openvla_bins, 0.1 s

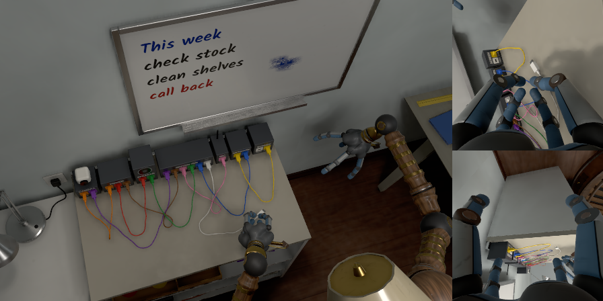R 462 28 1893, -53 45 71, -51 50 -70, 195, tips 0 -110 179, 109 0 179, 0 109 179, -109 0 179. L 121 277 1764, 8 -40 91, 62 74 27, 20, tips 0 20 179, 19 0 179, 0 -20 179, -20 0 179. Base. Camera 1755, 4 -47 -88

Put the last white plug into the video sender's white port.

128 128 128 128 128 128 255 128 128 128 128 128 128 128 128 128 128 128 128 127 127 127 127 134 139 42 128 132 128 133 128 128 128 123 128 123 128 128 128 128 128
